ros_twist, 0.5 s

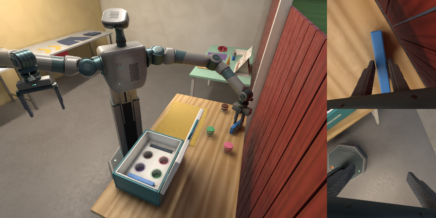R 329 -480 457, 0 0 -100, 0 -100 0, 128. L 527 702 58, 0 0 -100, 97 26 0, 32. Base. Camera 1242 -291 974, -73 36 -58, 45 89 -1

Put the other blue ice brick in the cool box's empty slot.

right_twist: {linear: {x: 0.000, y: 0.000, z: 0.000}, angular: {x: 0.00, y: 0.00, z: 0.00}}
right_gripper: {position: 0.128}
left_twist: {linear: {x: 0.000, y: -0.001, z: 0.003}, angular: {x: 0.01, y: -0.01, z: 0.00}}
left_gripper: {position: 0.000}
cmd_vel: {linear: {x: 0.000, y: 0.000}, angular: {z: 0.000}}
